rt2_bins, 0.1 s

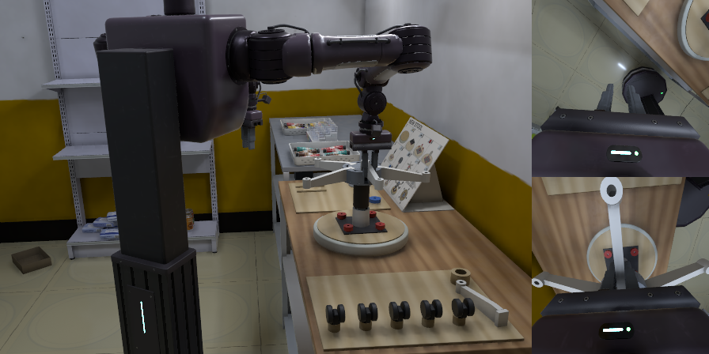R 466 -333 248, 0 0 -100, -53 85 0, 13. L 519 104 279, 0 0 -100, -44 -90 0, 25. Base. Camera -927 -746 693, 84 46 -30, 47 -88 -3

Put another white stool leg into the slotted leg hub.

0 128 127 126 128 128 128 254 128 128 128 128 128 128 198 128 128 128
